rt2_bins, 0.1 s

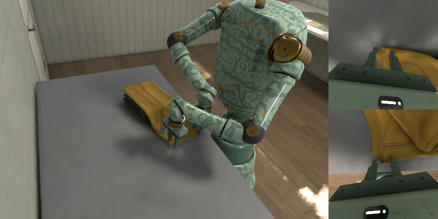R 296 83 826, 3 -8 -100, 30 -95 8, 34. L 442 131 823, 1 -8 -100, 29 -95 8, 34. Base. Camera 795 896 1641, -29 -74 -60, -94 33 5

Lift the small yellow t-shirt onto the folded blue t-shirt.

0 128 128 127 128 128 128 177 128 128 127 128 128 128 176 128 128 128
